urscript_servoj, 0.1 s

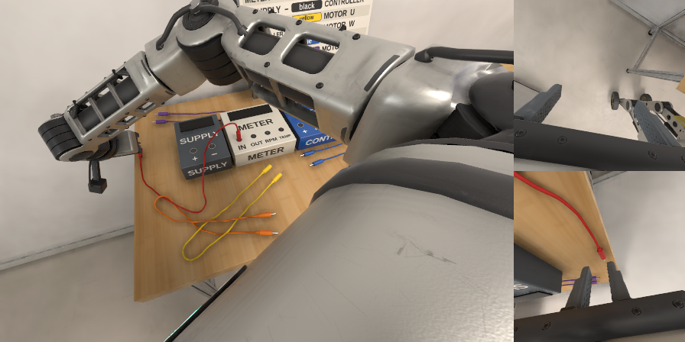R joints 88 2 -117 68 60 -72 -71, 587 -55 64, 52 -31 -80, 50 86 -1, 25. L joints -25 66 52 127 83 -111 11, 294 429 216, 20 -3 -98, -15 -99 0, 110. Torso joints 477. Base. Head -43 54. Camera 93 -49 480, 43 -39 -81, -68 -74 0
servoj([1.5437, 0.0380, -2.0492, 1.1865, 1.0531, -1.2622, -1.2369]) # right
rq_move(198) # right
servoj([-0.4373, 1.1547, 0.9015, 2.2108, 1.4569, -1.9321, 0.1864]) # left
rq_move(0) # left
set_torso([0.477])
set_base([0.000, 0.000, 0.0000])
set_head([-0.7451, 0.9493])

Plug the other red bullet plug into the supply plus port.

servoj([1.5098, 0.0301, -2.0841, 1.1846, 0.9809, -1.2169, -1.2201]) # right
servoj([-0.4374, 1.1544, 0.9025, 2.2111, 1.4575, -1.9329, 0.1863]) # left
set_base([0.000, 0.000, -0.0002])
